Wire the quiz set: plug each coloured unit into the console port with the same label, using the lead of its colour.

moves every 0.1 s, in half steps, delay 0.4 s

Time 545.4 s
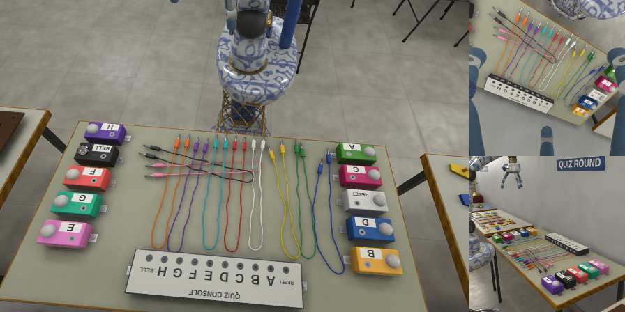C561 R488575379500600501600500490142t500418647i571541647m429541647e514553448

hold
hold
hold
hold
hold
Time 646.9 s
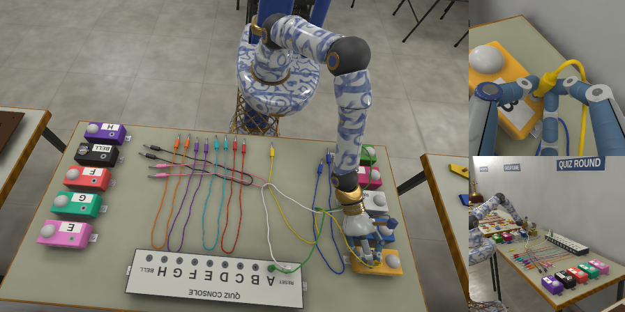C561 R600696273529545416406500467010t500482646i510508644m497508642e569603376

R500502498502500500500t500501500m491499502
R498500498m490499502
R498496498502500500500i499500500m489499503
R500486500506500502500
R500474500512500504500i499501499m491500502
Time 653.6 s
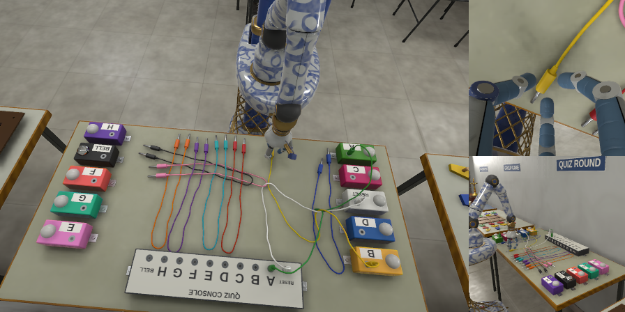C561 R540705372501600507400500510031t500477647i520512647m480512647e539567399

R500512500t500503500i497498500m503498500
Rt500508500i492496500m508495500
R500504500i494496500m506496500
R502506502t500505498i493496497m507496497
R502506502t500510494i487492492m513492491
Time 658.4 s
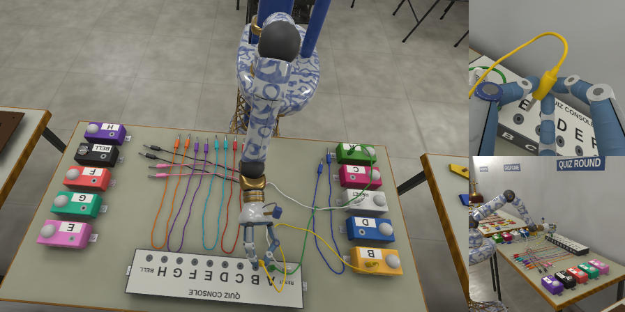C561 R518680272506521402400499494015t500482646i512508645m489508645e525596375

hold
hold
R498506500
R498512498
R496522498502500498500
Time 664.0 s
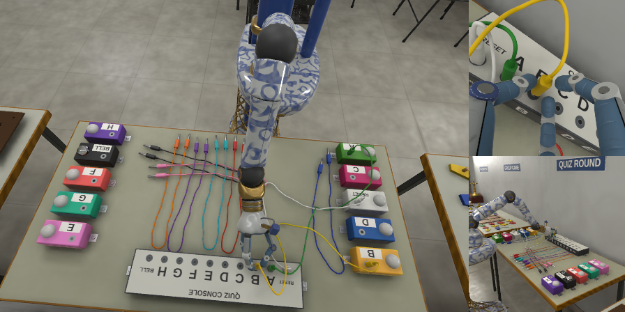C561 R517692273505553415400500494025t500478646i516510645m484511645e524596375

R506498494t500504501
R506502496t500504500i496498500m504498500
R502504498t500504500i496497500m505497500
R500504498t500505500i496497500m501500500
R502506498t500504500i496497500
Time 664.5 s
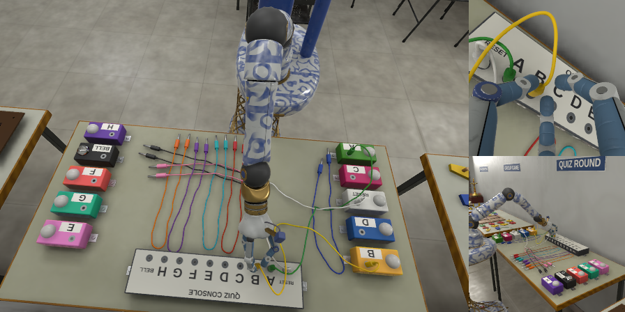C561 R518687272504566425400500494022t500481646i516510647m484509647e519590380

R502506498t500505500i495497500
R500512498t500499500i495498500m498499500
R500522498t500499500i495498500
R500532500502500500500i495497500
R500538500t500503499i496497498m501497499
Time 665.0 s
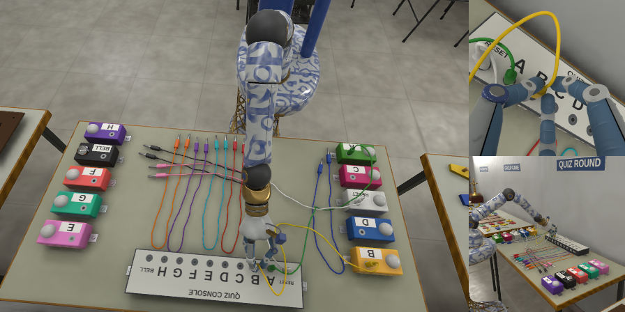C561 R518688272504566425400500494012t500487647i511506647m487510647e519591379

R500544500t500509496i488493492m509492495
R500540498t500512495i485491489m511490493
R500528500t500512495i485491489m512489493
Rt500512494i484490488m512488492
Rt500512494i484489488m513487492
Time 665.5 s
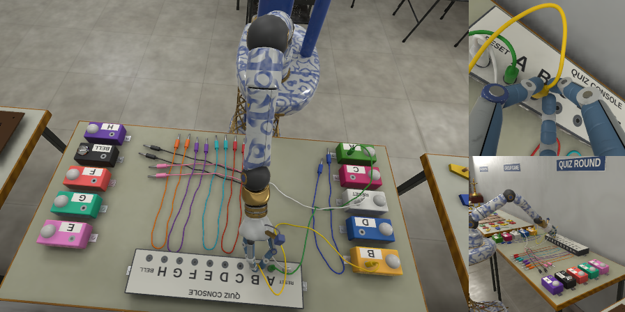C561 R518692272504566425400500494009t500487646i508505648m489510645e519593378

Rt500513494i483488487m513486491
Rt500513493i482487486m514486490
R498524500t500511494i485489488m513489491
R498518500t500502498i496495495m504494497
R496512502t500491501i509503499m494500501
R494504504t500488502i513506500m490502502
R494498506t500488503i514507501m488502503
R494494510t500490502i509505501m491501502
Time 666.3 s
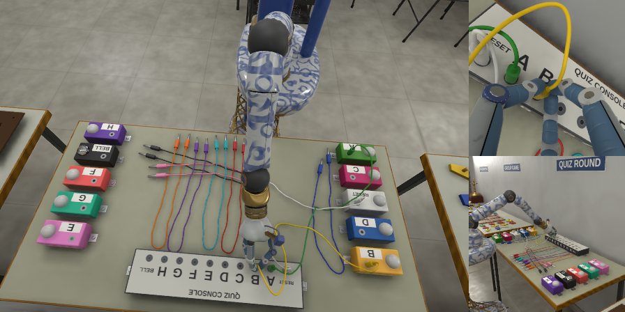C561 R518693272505566425400500494006t500489645i506506646m491511644e520595377

R496486520t500497501i504501501m496500501
R498484536t500501500m499499500e514466518
R499480560502500502500i499499500e524450528
R497474586508504504500i499500500e531436540
R497474602516506508500e541428551
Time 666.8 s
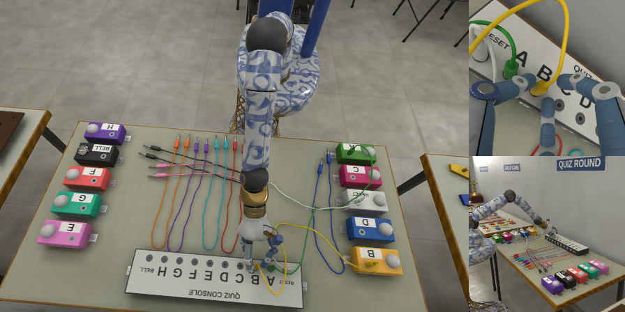C561 R517693273504567426400500494031t500476647i520512646m480512647e519594378

R499480610522510512500e551432553
R501486610528512516500e559440551
R501492604532514516500e563452545
R501496602536516514500e557462543
R501498600536518512500
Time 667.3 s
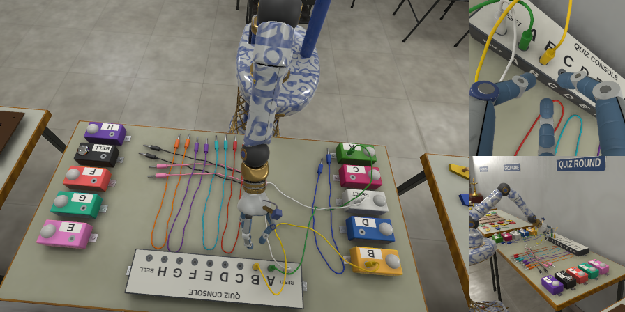C561 R516687291501570429400497496031t500477647i520512647m479512647e526580386

R499500604536516506500
R499500606536512500500
R495502606534510494500
R495506604532508486500
R495516604532504480500
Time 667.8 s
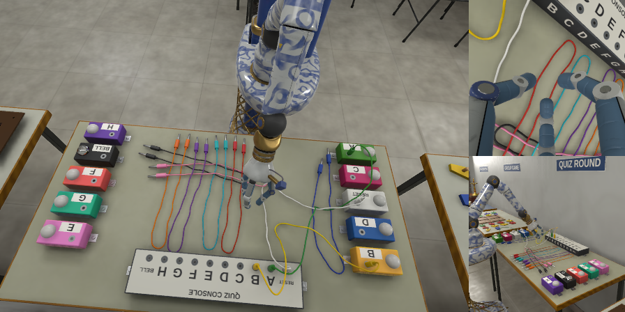C561 R515685319483585451402484506031t500477647i520512647m479512647e540567399

R493530604530502478500
R495542600530500478500
R495554600530500480500
R495556588528502486500
R497554572524502492500
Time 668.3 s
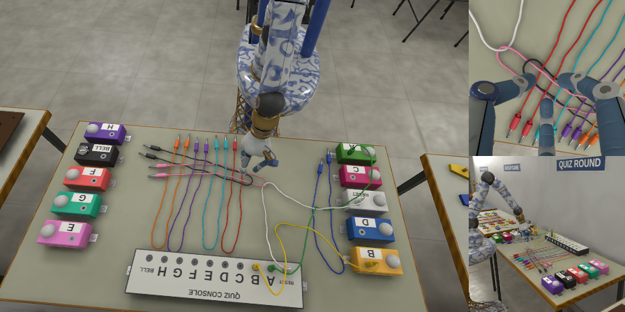C561 R514687347487597478401488509031t500477647i520512647m479512647e531561410

R499544548518502498500
R498530528
R500516510504500500500
hold
hold
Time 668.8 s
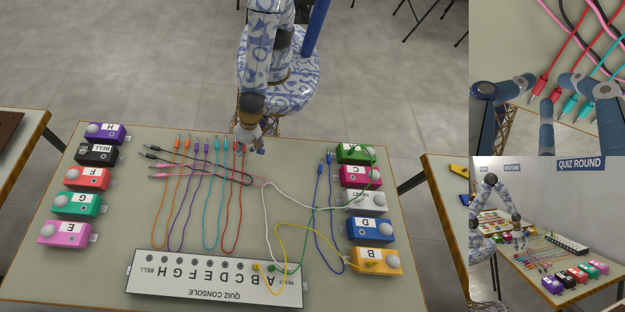C561 R514700371500600502400500509031t500477647i520512647m479512647e521564407

hold
R498502504
R496508508
R494514514500498500500
R494520516
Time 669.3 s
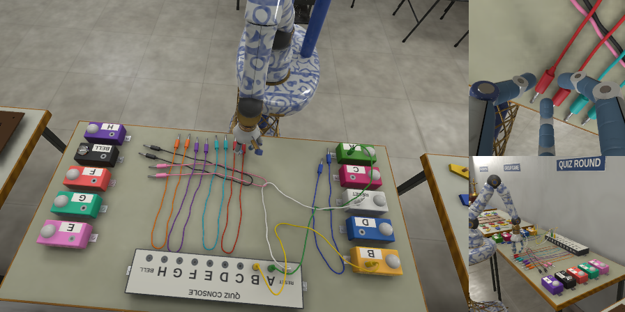C561 R514704375500600507400500509031t500477647i520512647m479512647e520567404

R496524512
R498522506
R500516502
R500512500t500504500i498498500m503499500
R500506500t500509500i493496500m508496500
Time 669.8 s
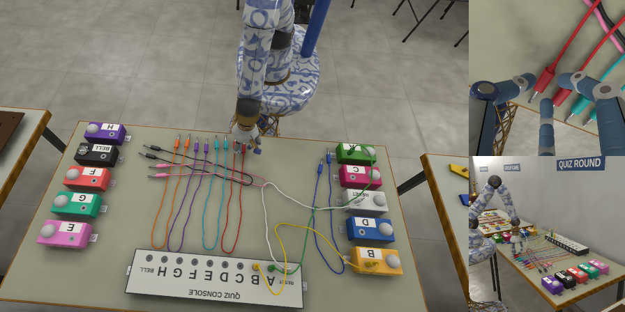C561 R513707378500600507400500509031t500477647i520512647m479512647e519568402

R500504502t500511500i490494500m511494500
Rt500507497i492495497m508495496
R500506502t500512493i486491491m514491490
Rt500517489i480488486m520487485
Ri482489488m518488488
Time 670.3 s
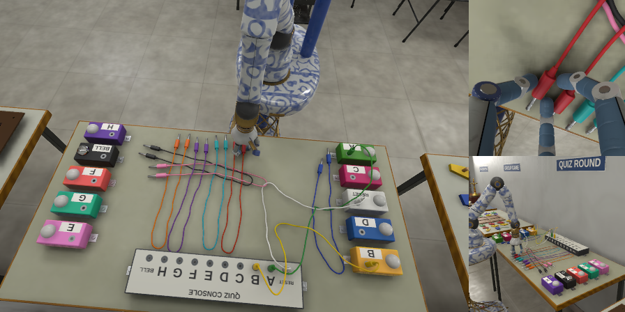C561 R512711378500600507400500508025t500480647i518511646m482511647e518570399

Ri483489489
Rt500517492i484488490
hold
hold
R500492498i484487490m516487490
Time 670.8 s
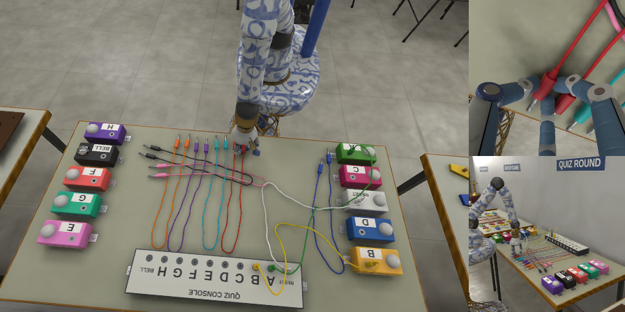C561 R512711378500600507400500508016t500483646i513509645m487509645e518570399

R500478492
R504452484
R510430478498498498500
R526418470492496498500
R543412463486496498500
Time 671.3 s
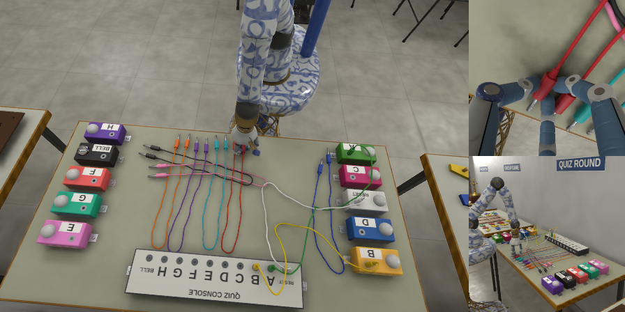C561 R512710378500600507400500509016t500483646i513509645m487509645e518570399

R559418457480494496500
R567426455476492496500t500518491i485487490m515487490
R571432455474490496500t500517491i482489488m518489488
R575436453474490494500
R581446449472490494500
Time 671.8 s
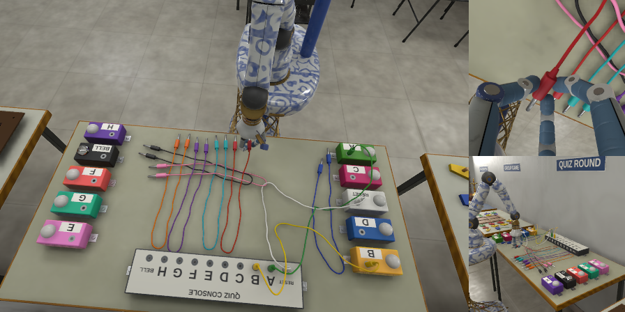C561 R518693371501600501400501506016t500483646i513508645m487508645e525560413

R585458445470490494500
R591474443468488494500
R591488443466486494500
R595498443464486492500
R597502447464484492500i484487489m518489489
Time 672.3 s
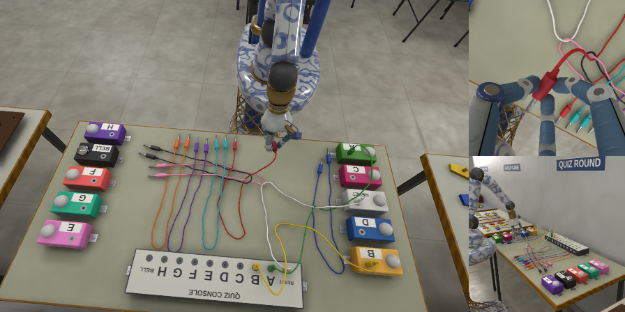C561 R537675358506597478400505497016t500483646i512509645m487508645e534554428

R599504451464484492500
R599504457464484490500e523516454
R594504463464482490500e523518450
R592506469464482488500e523524444
R592510477464482488500e525530436
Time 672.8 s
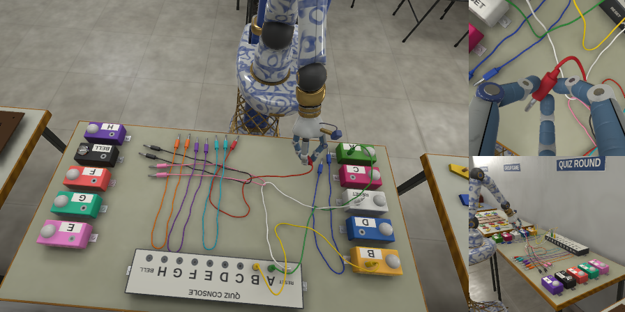C561 R561671343515587452402508483015t500483646i512509645m487508645e538555425

R594516485464482488500
R586522493464482488500
R574526503466482488500i485486489
R554528517466482488500
R534528528464482488500
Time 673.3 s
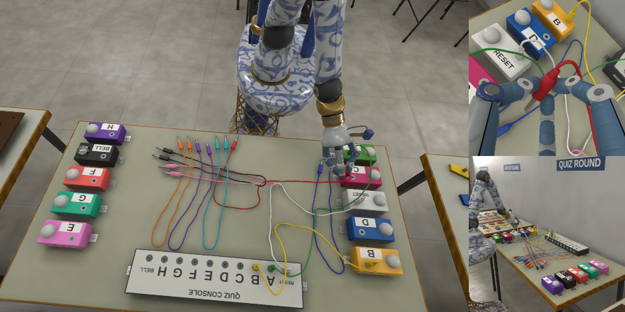C561 R586672333531566432406509466015t500483646i512509645m487508645e545560412

R520530534464484490500
R512530534466486490500
R508528532472488492500
R506524528478490494500
R504518520486494496500
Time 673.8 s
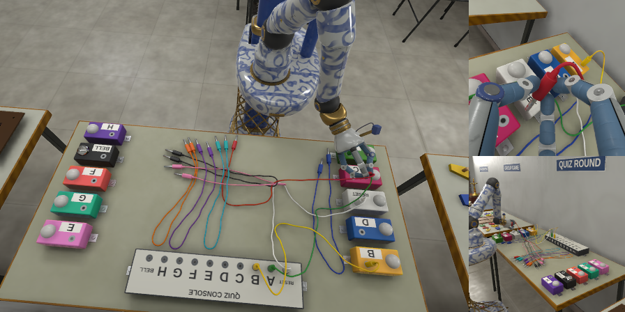C561 R604677335548539422414506449015t500483646i512509645m488508645e552574392

R504512514
hold
R500500502498498500500
hold
R500500500500500500500
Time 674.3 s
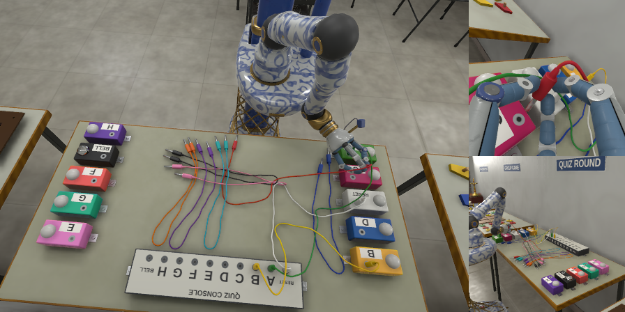C561 R606683343558518420419499441015t500483646i512508645m488508645e558593378

hold
hold
R500506500
R498512498
R498520496
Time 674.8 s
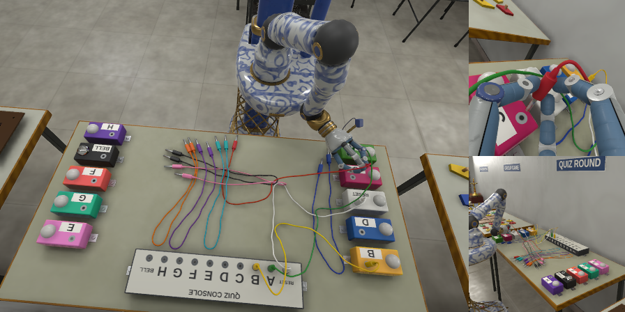C561 R607684344559516421420499440015t500483646i512508645m488508645e558594377

R500526498i485486489m516489489
R500526498500500498500
R500522500
R498516500i483489489m517489489
R500512500
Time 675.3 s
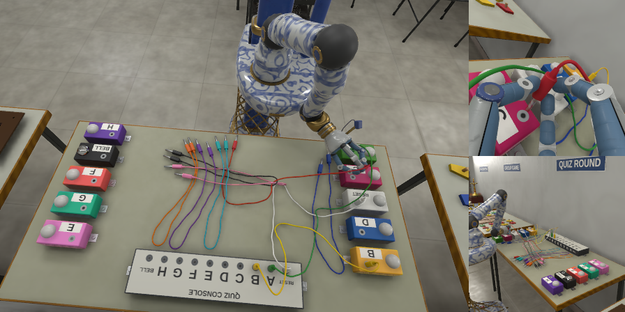C561 R606686343559517421420499440015t500483646i512508645m488508645e558597375

R500510500
R500508500
hold
hold
hold
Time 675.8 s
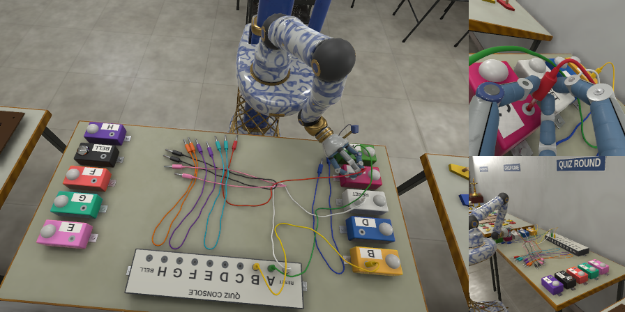C561 R606692343559516421420499441015t500483646i512508645m488509645e559603373

R498498504502500502500t500523487i476485483m523484483
R496498506506500504500t500524486i475484481m525484481
R496498506512500508500t500525486m525483481
R496500506518500514500i476483481e500450526
R498502504524500518500t500525485m519483483
R500506502526500518500i478483482m516483485
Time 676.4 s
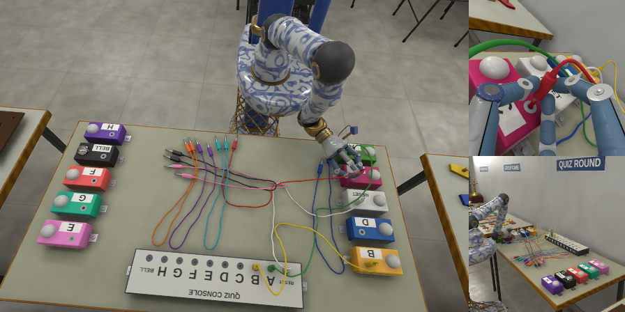C561 R606693343559517421420499441015t500483646i512508644m488508644e559604372

R500510502526500516500
R498514502522500514500i478483483m513483486
R498512502514500510500
Ri479482483m512482487
R498508502504500504500
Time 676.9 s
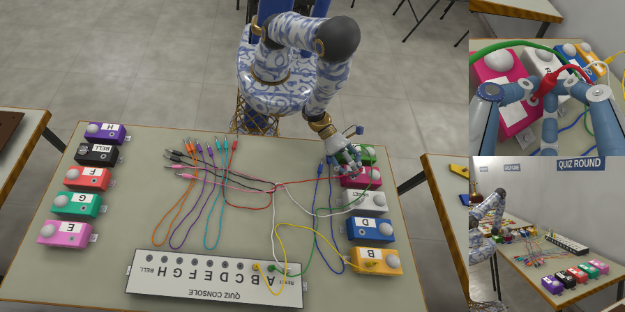C561 R606693344555535425420499440010t500483646i510508643m496508642e558591379

hold
Ri479482483m510481488
hold
R500500500500500500500
hold
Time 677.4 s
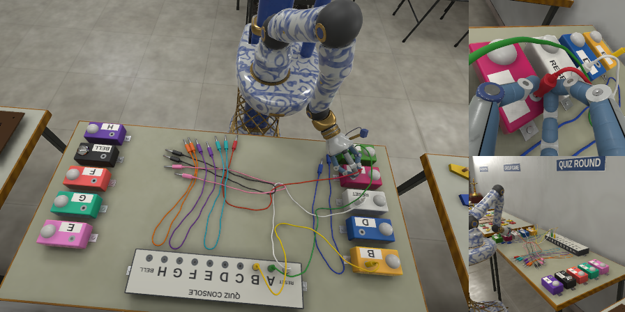C561 R606695344553546428420499440009t500483646i510507643m497508642e558586382

Ri480482484m509481488
hold
R500500500500500500500
Rt501526484i481482484m508480488
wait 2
R500500500t501527484m507480489
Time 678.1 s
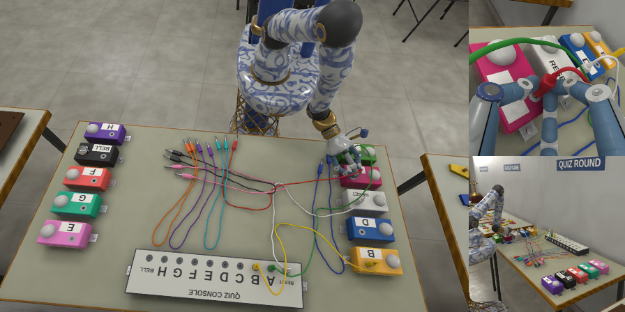C561 R606695344553545428420499441009t500483646i509507643m496507643e558586382

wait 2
Rt501527483i482482484m506480489
hold
R500502502t501516492i489490493m503488495
R498506504502500502500t500502500i499499500m500499500
R498508506504500502500t500499500i501500500m499500500
R498508504t500499500i501500500m498501500
Rt500498499i500500499
Rt500498499i500500499m497501500
Rt500496500i501501499m496502501
Rt500498500i501501499
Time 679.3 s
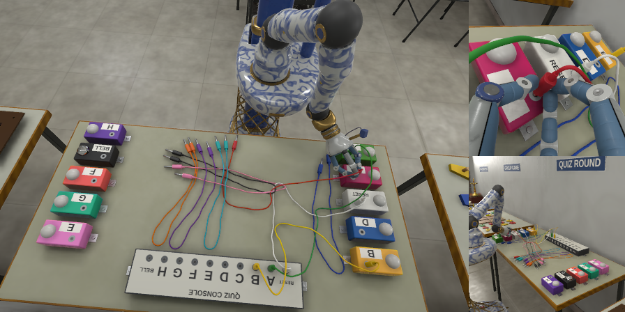C561 R606695344552546428420499441012t500481647i511508644m496508643e558586382

hold
Rt500501500m499500500
hold
R500498500
R500492500502500502500
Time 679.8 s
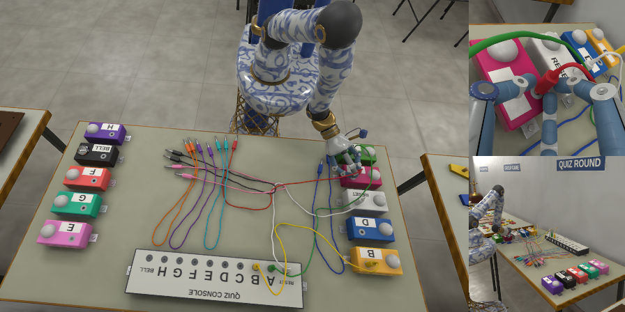C561 R606696344552547429420499441019t500477646i514510644m492510643e558587382

R500482498506500504500i502500501m495502501
R500470498512500508500t500499500i504501502m492502502
R500460498518500512500i505501503m492501503
R500458500522500514500i505501503
R502466498522500514500i506502503m496500501
R506476498518500512500t500505500i501499502m502498501
R508486498i499498501
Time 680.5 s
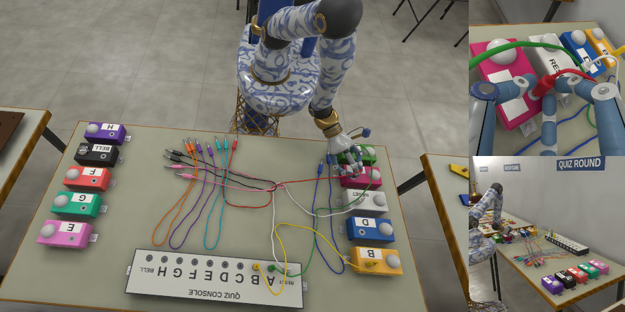C561 R606693344551551431420499441022t500478646i514510644m487511644e556581386

R508494498504500502500i499498501
R506498498t500505500i499497501m504497500
R506502498t500505500i499497501m500499500
R504504498i498497501
R504506496t500505500i497496500
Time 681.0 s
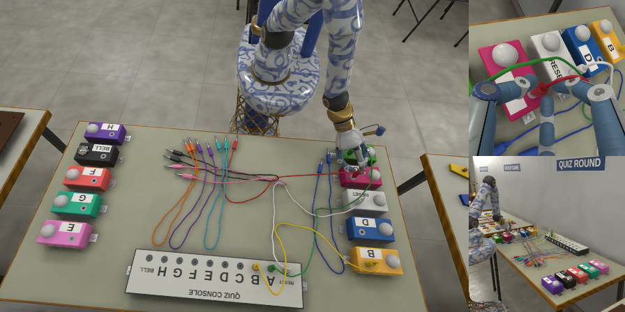C561 R606686344544567440420500441020t500481646i511509645m483510647e554569399

R502508498t500505500i497496500
R502512500t500505500i496496500
R502522500t500499500i496496500
R502532500t500501499i499498499m500498499
R502542500t500507497i490494494m508493496
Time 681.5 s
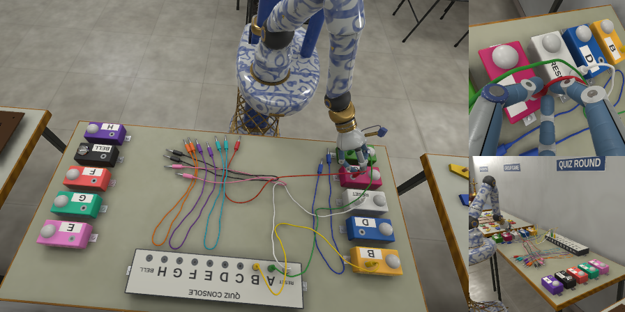C561 R607687344544567441419500441012t500487646i508507647m484510647e555569399

R500544500t500514493i482489487m515488491
R502540498t500518491i477485483m520484487
R500528500i478485483
hold
hold
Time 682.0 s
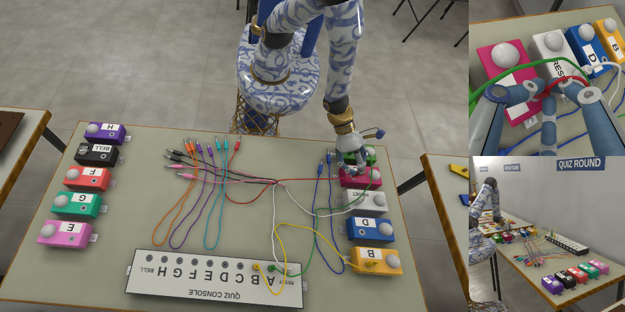C561 R607691344545566440420500441010t500490646i508506648m487512646e556572395

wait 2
R500524494t500514493i481486485m517486489
R500518490t500504497i492492492m508491495
R502512480t500491501i507501498m497498500
R502506470t500486502i514505500m492501501
R503502462t500485503i515507501m491501502
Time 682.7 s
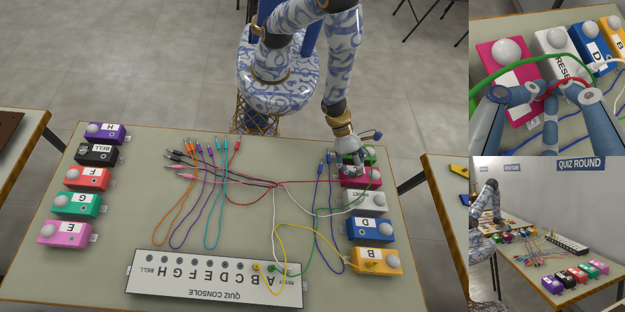C561 R607693344545566440420501441007t500492645i506507647m489513645e556574393

R501498460t500486503i516508503m492500502
R490488478t500495501i516507503m496499501
R476480494t500501500i518509504m499499500
R456476507502506502500i519510505
R436472521508510506500i518510505
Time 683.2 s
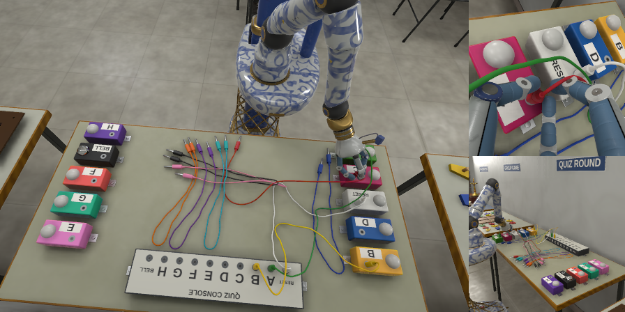C561 R608693340544567441420501440021t500480646i511507644m483513646e555574393

R416474531516518510500
R396478537522522514500t500510497i505504501m502499500
R383480542526524514500t500524493i492496497m506497497
R377482544530522514500t500534492i487493496m508496497
R488492506500500498500t500542492i487493496m508496497 B500500500
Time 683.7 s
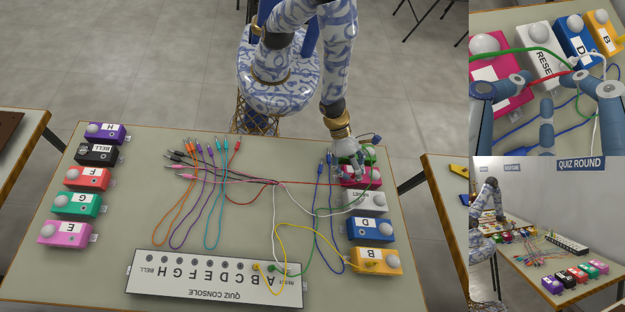C561 R600688339541569440418500443040t500468650i525513647m480512647e550569397

Rt500542491i491495497m506497497
Rt500542491i494497498m505497498
Rt500539491i495498498m504498498
Rt500540490i496498498m503498498
R474490510t500541490i496498498m503498498
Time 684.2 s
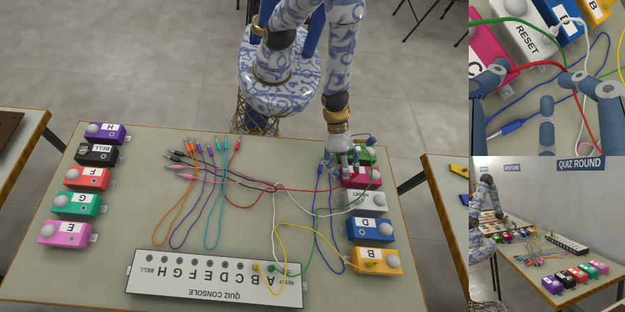C561 R592688339525575439409497458046t500445652i519510645m486508644e555565404

R476490510t500542489i497498498m503498498
R476492510t500543489i497498499m503498499
R478492508t500543488i497498498m503498498
Ri497498498m503498498
R478492508502494498500t500543487i496498498m504498498
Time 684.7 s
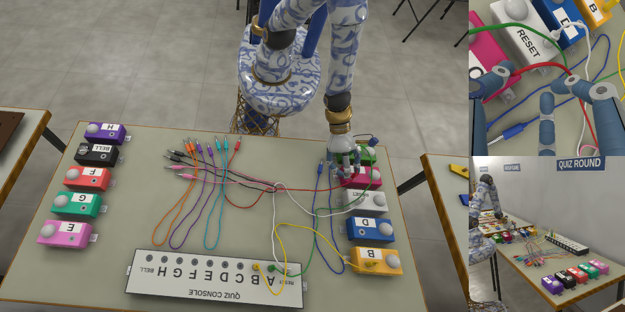C561 R593688339526575439409497458033t500449651i512507641m492505641e555566404

hold
R478494506
Rt500541487m503499498
R476494506t500523495i512508507m484510507
R478494506t500526493
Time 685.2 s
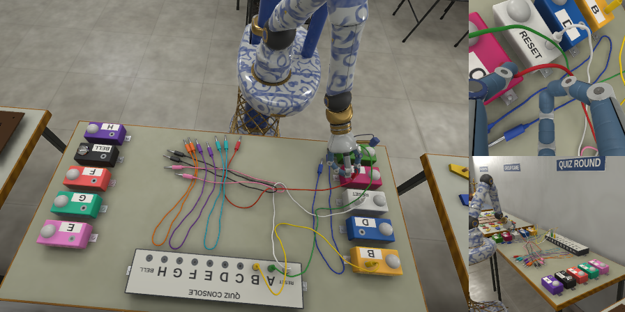C561 R594688339526575439410497457025t500453651i509504640m495502639e555566404

R482494508t500530492
R490494510t500535490
R496494512t500538487
R500494512t500539485
R502494512t500538484
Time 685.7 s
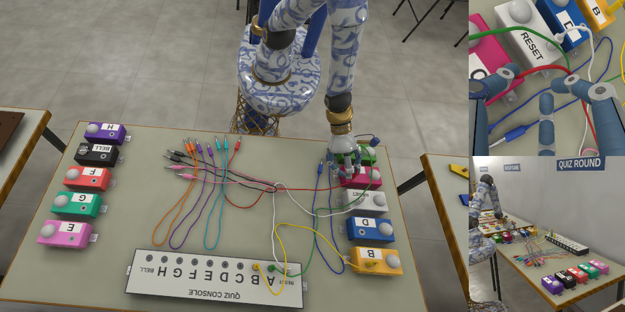C561 R594688339527575440410497456037t500455651i515509645m486508644e555566403

R504494514t500536483
R506494514t500533483
R504492514t500530484
R504492512
R500490512t500522487
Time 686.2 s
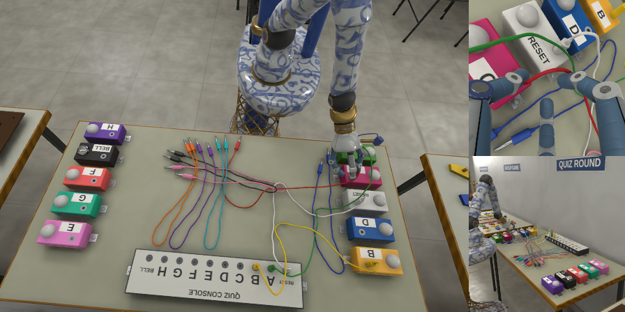C561 R598688341527575440410497456035t500470648i520512647m480511646e558566404

R496490512t500518488
Rt500516489
R488490514t500514490
Rt500513491
Rt500511492
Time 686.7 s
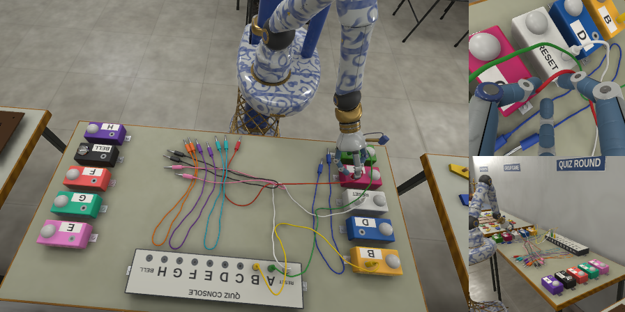C561 R602689341527575440410497456025t500485644i520512647m480511646e561567404

Rt500511493i501499500
Rt500510493
Rt500509494
Rt500509494
Rt500508495
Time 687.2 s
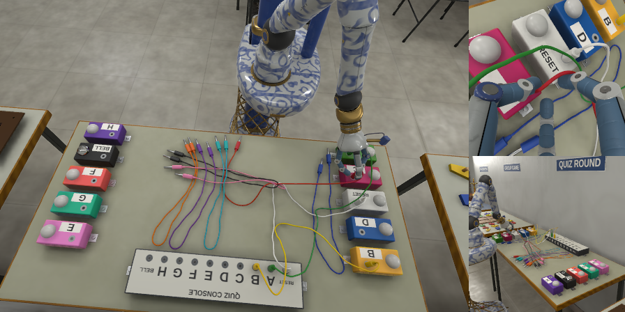C561 R603689341527575440410497456026t500484644i520512647m480511646e561567404

Rt500508495
Rt500507495
Rt500507495
hold
Rt500507496
Rt500507496
Rt500506496i499500500
